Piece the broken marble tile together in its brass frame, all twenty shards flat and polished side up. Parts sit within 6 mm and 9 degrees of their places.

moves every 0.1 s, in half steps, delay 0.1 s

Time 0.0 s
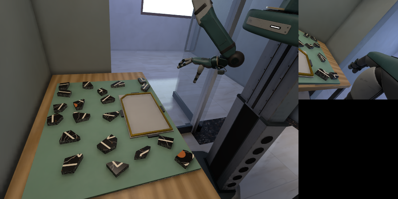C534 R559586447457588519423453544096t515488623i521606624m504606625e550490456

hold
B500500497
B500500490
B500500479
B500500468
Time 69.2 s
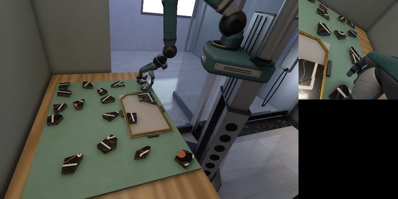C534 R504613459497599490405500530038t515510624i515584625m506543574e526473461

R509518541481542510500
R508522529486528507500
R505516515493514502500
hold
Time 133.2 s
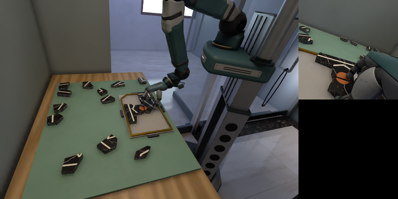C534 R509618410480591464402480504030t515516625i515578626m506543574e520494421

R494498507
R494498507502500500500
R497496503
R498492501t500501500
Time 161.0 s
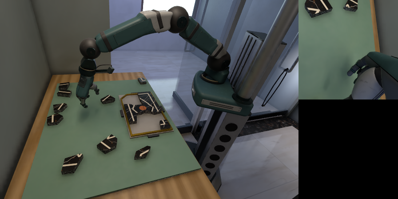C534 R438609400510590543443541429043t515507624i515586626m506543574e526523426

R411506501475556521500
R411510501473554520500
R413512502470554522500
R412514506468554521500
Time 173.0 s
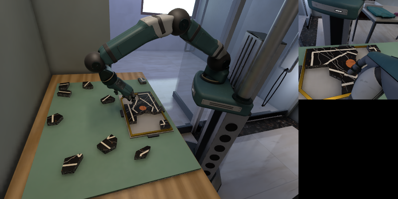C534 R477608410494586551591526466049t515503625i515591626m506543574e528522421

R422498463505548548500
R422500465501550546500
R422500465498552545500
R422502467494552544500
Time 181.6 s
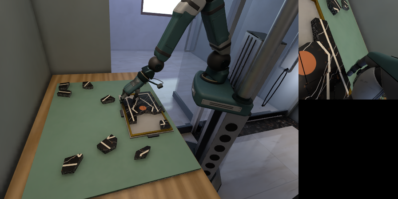C534 R483619420480595524420498440041t515508624i516585625m506543571e555491438

R500496500
R494478501498502500500m500500501
R479458501498504500500t500494500i500506500
R448456504497510497500t500493500i500508500
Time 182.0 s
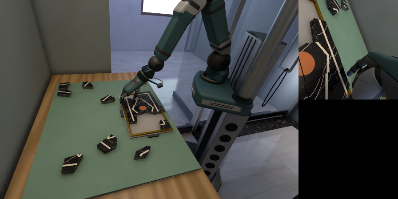C534 R482617420480595524420498441041t515508624i516585625m506543574e556490438

R416468507495514497500
R397480510493516496500
R390484511493516496500
R390488511493516496500t500499500
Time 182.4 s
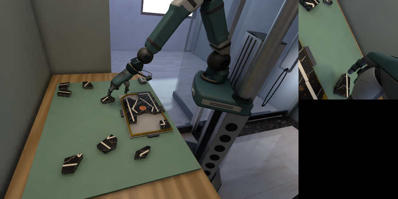C534 R466610421484596522414498448051t515502624i516593625m506543574e553492439

R392492513493516496500
R392496515492516498500
R392498515492516498500
R392502515492516498500
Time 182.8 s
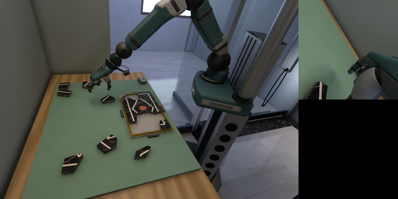C534 R443608423490598518409499459052t515501624i516593625m506543574e540501440

R390504515492516498500
R391508517492514498500
R393512518492514498500
R397516517494514499500
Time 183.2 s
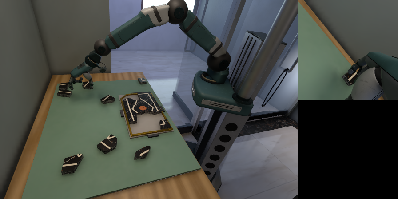C534 R420609426495599513405500470052t515501624i516593625m506543574e527517440

R404520516494512499500
R425530513496510501500
R446538512496508501500
R470528507
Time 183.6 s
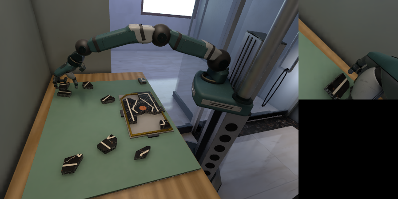C534 R400614429499600509402501479052t515501624i516593625m506543574e514543442

hold
hold
hold
R498506500
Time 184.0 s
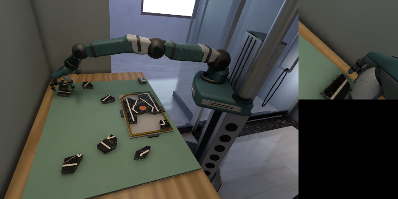C534 R396617430499600508402500481052t515501624i516593625m506543574e512555442

R498512500
R500514500
R500512500t500505500i500495500
R500512500
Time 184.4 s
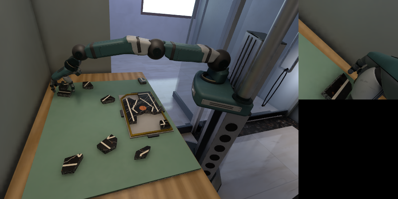C534 R396620430499600508402500481052t515501624i516593625m506543574e512557442

R498512500i500495500
R498508501t500504500i500495500
Rt500504500i500495500
Rt500504500i500495500
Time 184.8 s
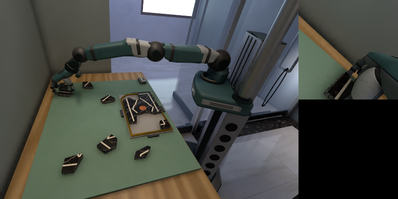C534 R396622430499600508402500481045t515505624i516587625m506543574e512559442

Rt500504500i500495500
Rt500504500i500495500
Rt500501500i500498500
Rt500505500i500494500m500500498
Rt500510500i500491500m500500497
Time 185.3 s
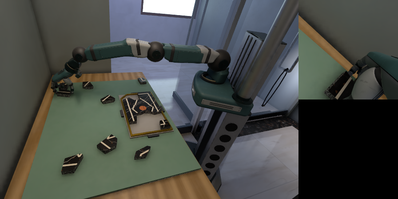C534 R396622430499600508402500481040t515508624i516582625m506543574e512559442

R502500500498502500500i501490499m500500497
R508500502492510498500t501512499i501489499m500500497
R514500503486520499500m500500497
R517498506480530499500m500500497
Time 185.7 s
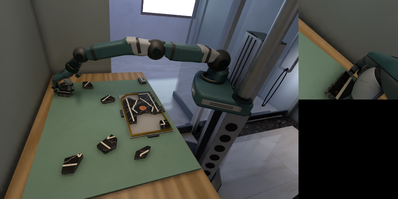C534 R397622430500600505401500486038t515509624i516581625m506544571e512557442

R519498507476534498500m500500497
R519500507473536500500
R517500506475536502500m500500497
R515500508474534504500
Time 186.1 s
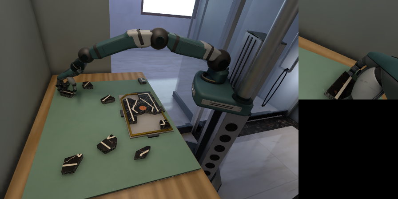C534 R401622431498599486401500511038t515510624i516581625m506544567e514544443

R513500507474534506500m500500497
R513502505471534508500
R511502505471534510500
R509502506472532512500m500501498
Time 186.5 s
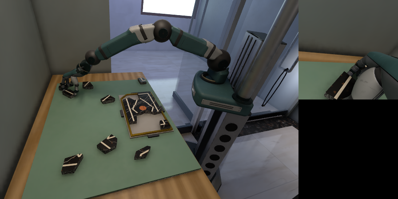C534 R403622431487594468407500536038t515510624i516581625m506544564e517536445

R509502506472528514500
R507502504474524514500
R506502501479520511500t501508500i500492500
R504502501488512507500t500503500i500497500
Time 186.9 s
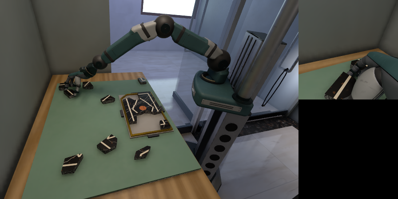C534 R404622432471584455416500554038t515510624i516581625m506545562e518531445

Rt500499500i500501500m500500501
R500500500t500497500i500503500
R500500500500500500500t500495500i500505500
R500500500t500493500i500508500m500499505
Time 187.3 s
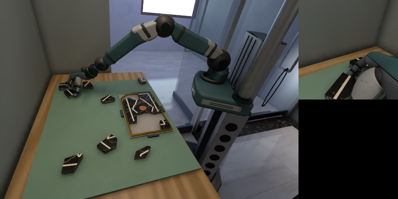C534 R404622432467582453418500557042t515508624i515584626m506545563e519530445

Rt500496500i500506500m500498507
Rm500498507
Rm500500506
Rm500501504
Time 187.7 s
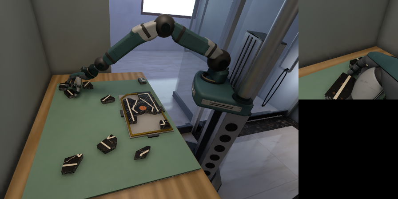C534 R404622432467582453418500557049t515503624i515590626m506542570e519530445

Rm500501503
hold
hold
R500480500504496499500
R499460498512488501500t501505500i500496500
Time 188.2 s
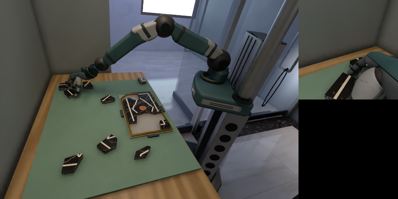C534 R404622432467582453418500557049t515503624i515590626m506543574e519530445

R497460495527476500500
R497476495541464501500t501505500
R497486495547456501500t500505500i500496500
R498488493549454501500i500496500
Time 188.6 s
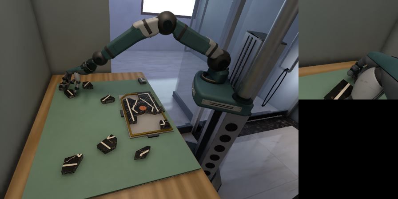C534 R404615431474590464410490542043t515507624i515587626m506543574e520527445

R498490491549454501500i500498500
R498494491549454501500t500507500i500494500m500500498
R500500492549454501500t500502500i500499500m500500501
R500500490547454503500t500505500i500494500m500500499
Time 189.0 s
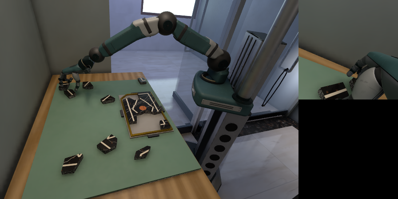C534 R404614431481598491402481503037t515512624i515583626m506543574e520527444

R502502490547454503500t500497500i500502500m500500501
R502504492549454503500
R504508493549452503500
R504512493547454503500
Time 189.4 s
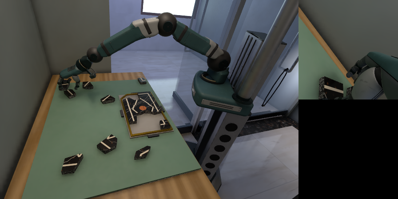C534 R404614430476594522410487458036t515512624i515582626m506543574e520528441

R503516495539462501500
R501516496531470501500
R500512498516482502500
hold
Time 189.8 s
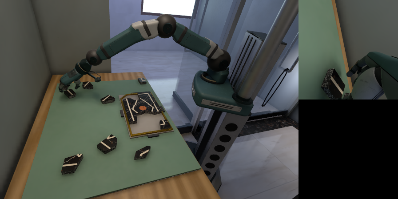C534 R404617430467586538423499436037t515511624i515583626m506543574e519530440

R502500500500500500500
hold
hold
hold
R500508500
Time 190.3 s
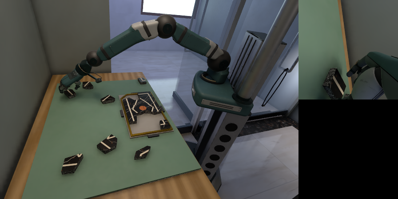C534 R404617430466585539425500434037t515511624i515583626m506543574e519530440

R500514500t500506500i500496500
R498518500
R498516500i500496500
R500510500t500504500i500495500
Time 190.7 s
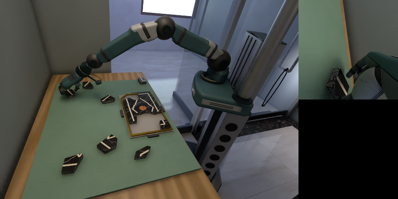C534 R404620430466585539425500434031t515516624i515579626m506543574e519531440

Rt500503500i500495500
Rt500499500i500494500
Ri500494500
Ri500494500
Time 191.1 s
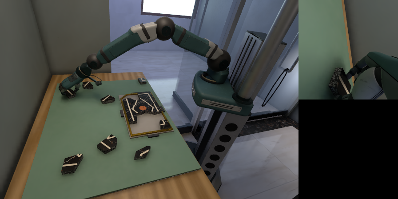C534 R404621430466585539425500434026t515517624i515574626m506543574e518532440

Ri500494500
Rt500503500i500497499
Rt501508499i501494498m500500499
R500500502499502498500t501512499i501491498m500500497
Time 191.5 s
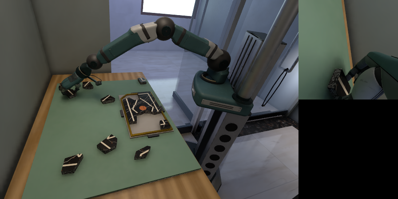C534 R404621430466585539425500434026t515516624i515570625m506543574e518532440

R500498502493508494500t501512499i501490498
R498498501488514491500m500500497
R496498501482520488500i501489497m500500497
R495498503481524485500m500500497
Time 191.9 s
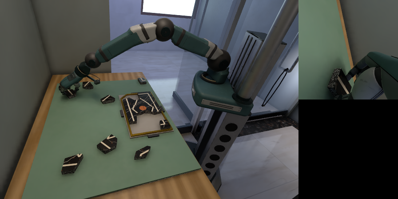C534 R404621430473589536420500440024t515518625i515570625m506544571e518533440

R497498503479526487500t501511498m500500497
R497498503478528489500
R497498503478528491500i501490498m500500497
R497498503480528491500
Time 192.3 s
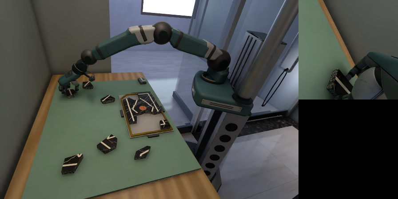C534 R403621430488596525410500457024t515518624i515570625m507544567e516537441

R497498503480528491500
R497498503479528493500m500501497
R499498504479530495500
R499500504478530497500
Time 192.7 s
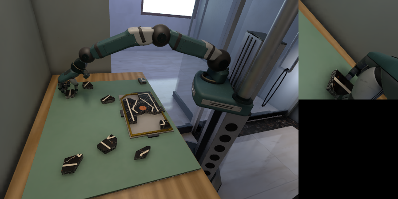C534 R403621430498599511403500477024t515518624i515570625m507544564e515540442

R499500506480530497500
R501500506480528499500
R501500504480528499500
R501498504479530501500
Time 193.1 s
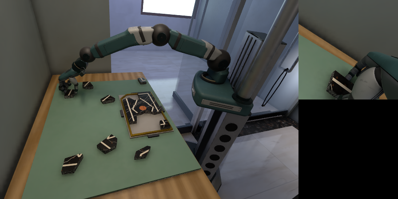C534 R403621431500600496400500499024t515518624i515570625m507545563e515540443

R501500504479530501500
R501500504479528503500
R503500503478528505500
R503500503478528505500
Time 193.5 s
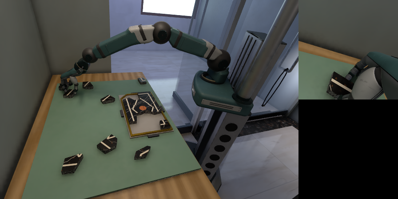C534 R403621431496598480402500521024t515518624i515570625m507545563e516538444

R503500505478528507500
R503502505477528509500
R505502505477526509500
R505502503477526511500
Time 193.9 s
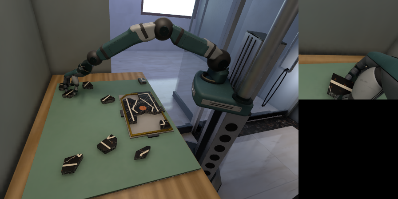C534 R403621431483592464409500542024t515518624i515570625m507545563e518533445

R505502503476524513500
R503502503476522513500
R503502503478520513500
R503498503483516512500
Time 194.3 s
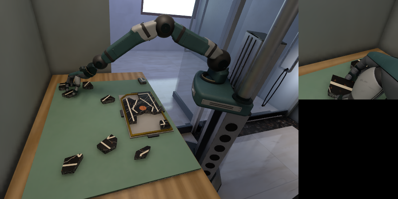C534 R404621431469583454417500556024t515518624i515570625m507545563e519530445

R502476500490508508500
R505452497500500502500
R520442486514486493500
R537446476527474484500
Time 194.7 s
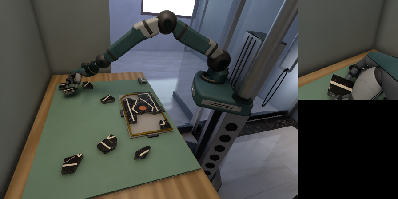C534 R405615431464580451419499559024t515518624i515570625m507545563e520526445

R551460469536462478500
R558474464539454476500
R561484461539450474500
R561486461537448474500
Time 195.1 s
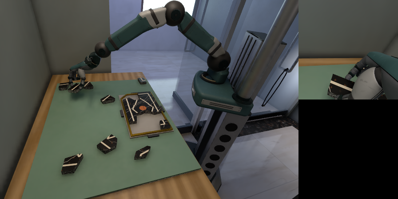C534 R418608424494595471404502528024t515518624i515570625m507545563e527515442

R561490461535446475500
R561492461532444477500
R562492463530444476500
R562494463528442476500
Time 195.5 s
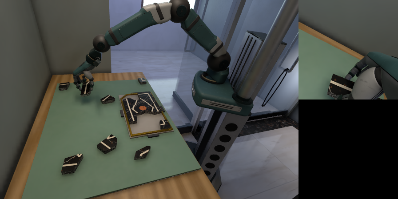C534 R433606418517599498402517491024t515518624i515570625m507545563e531512438

R562498465526442477500
R564498466524440477500t500511498
R566498466522440476500
R565500468520440476500
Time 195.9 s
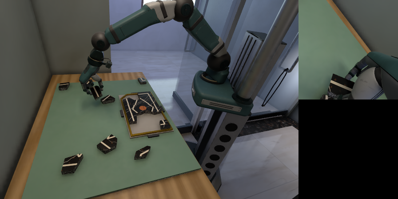C534 R445605412527594522415534459024t515518624i515570625m507545563e532510435

R565502470518438476500
R567502471516438477500
R568502473514438477500
R566502475512438476500
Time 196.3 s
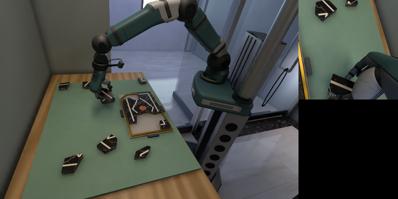C534 R461605407525584549453554430024t515518624i515570625m507545563e535509429

R565502476510438476500
R567502479508438475500
R569502479506438473500
R568502481506438473500
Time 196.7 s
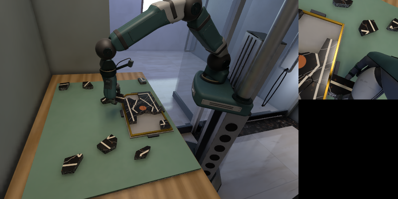C534 R473605403514577562493563423024t515518624i515570625m507545563e537508425

R568504483505438472500
R567504485503438472500
R567502487501440471500
R566502489499440471500
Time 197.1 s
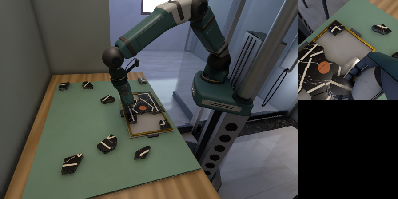C534 R489606399497575567546560435024t515518624i515570625m507545563e541507419

R566502491497442468500
R565504493498442467500
R563504494496442466500
R563504494494444464500
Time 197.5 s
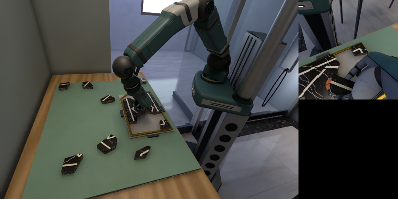C534 R501607397488578562578546458024t515518624i515570625m507545563e544506415

R563506494494444464500
R561508494493446461500
R560508498493448461500
R556512499491452461500
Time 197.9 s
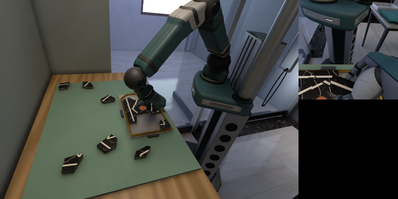C534 R514609395486584552598520494024t514518624i515570625m507545563e548506411

R548516499492460465500
R537520499494468472500
R521514499495482485500
hold
